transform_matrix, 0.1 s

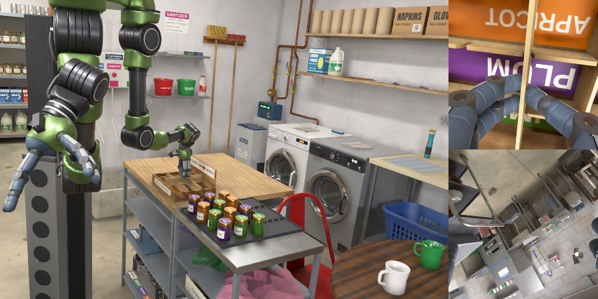R 287 -676 1304, 43 -70 -57, 88 19 43, 126, tips 0 -75 146, 12 74 147, -12 74 147. L 191 563 919, 8 -11 -99, -64 76 -14, 0, tips 0 8 144, 12 -7 146, -12 -7 146. Base. Camera 651 -1230 1549, -14 96 -25, 98 17 8
right matrix: 0.191 0.883 0.428 0.287 0.688 0.191 -0.700 -0.676 -0.700 0.428 -0.571 1.304; gripper: 0.126; thumb: 0.000 -0.075 0.146; index: 0.012 0.074 0.147; middle: -0.012 0.074 0.147
left matrix: -0.763 -0.641 0.082 0.191 -0.646 0.755 -0.108 0.563 0.007 -0.136 -0.991 0.919; gripper: 0.000; thumb: 0.000 0.008 0.144; index: 0.012 -0.007 0.146; middle: -0.012 -0.007 0.146
base: 0.000 0.000 0.000

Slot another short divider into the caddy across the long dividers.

left matrix: -0.763 -0.642 0.083 0.191 -0.647 0.755 -0.107 0.563 0.006 -0.135 -0.991 0.903; thumb: 0.000 -0.010 0.135; index: 0.012 0.009 0.138; middle: -0.012 0.009 0.138
